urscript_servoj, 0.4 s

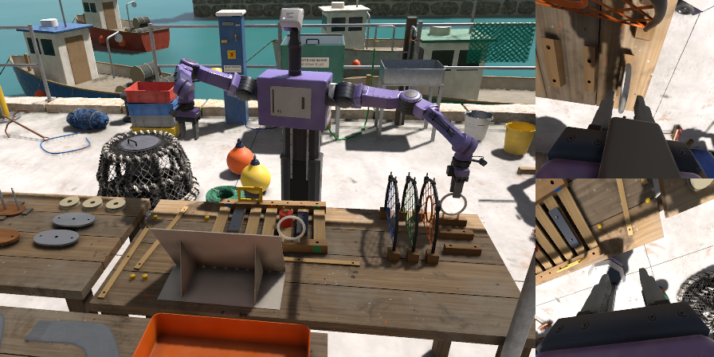R joints 142 62 44 101 78 107 -4, 488 -353 345, 0 0 -100, -1 -100 0, 50. L joints 139 88 22 54 -51 -90 -90, 345 754 153, -1 0 -100, -98 -18 1, 38. Torso joints 830. Base. Camera 2028 508 1033, -84 -28 -46, -30 95 -2
servoj([2.4808, 1.0802, 0.7624, 1.7591, 1.3651, 1.8615, -0.0756]) # right
rq_move(120) # right
servoj([2.4235, 1.5424, 0.3804, 0.9445, -0.8941, -1.5689, -1.5695]) # left
rq_move(152) # left
set_torso([0.830])
set_base([0.000, 0.000, 0.0000])

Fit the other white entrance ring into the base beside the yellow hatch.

servoj([2.3632, 1.5097, 0.3446, 0.9301, -0.8384, -1.4912, -1.6163]) # left
set_base([0.000, 0.000, -0.0003])
